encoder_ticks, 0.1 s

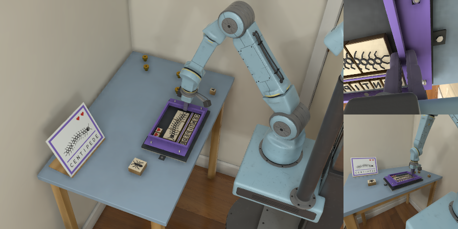R joints 14 34 5 126 -10 16 -9, 481 -71 47, 11 0 -99, 1 -100 0, 7. Torso joints 461. Base. Camera 34 1140 1331, 27 -64 -72, -92 -39 0
2210,2433,2106,3480,1931,2236,1944,7,461,0,0,2048

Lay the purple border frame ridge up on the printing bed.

2211,2449,2106,3482,1936,2217,1948,0,461,0,0,2048
